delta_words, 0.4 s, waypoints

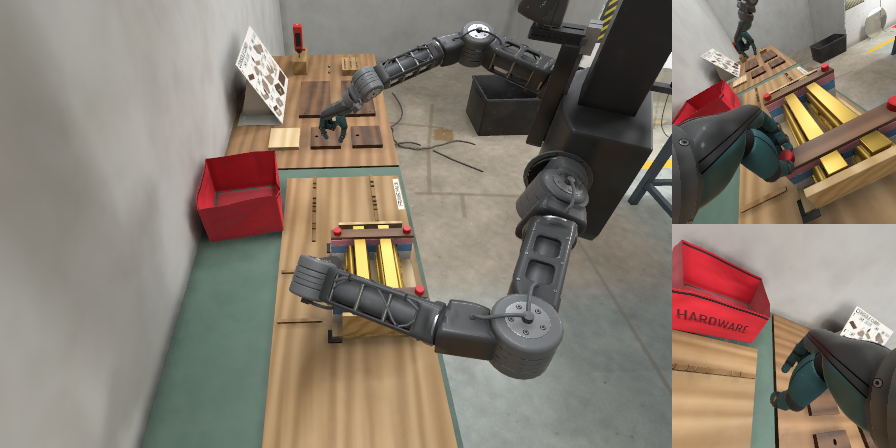R -19 729 1134, 0 100 0, -92 0 39, 21, tips 15 22 124, 15 72 125, 6 44 74, -10 40 66. L -3 779 561, 19 98 1, 3 0 -100, 13, tips 14 -33 124, 24 -61 126, 6 -61 125, -10 -43 56. Base. Camera 1698, -1 70 71, 100 1 0

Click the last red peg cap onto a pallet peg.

R right 0t500500500i500500500m500500500r500500500 L right 1 up 4 near 1 tipaway 0 close 13t504475490i497515495m500512495r500501500 B500500500
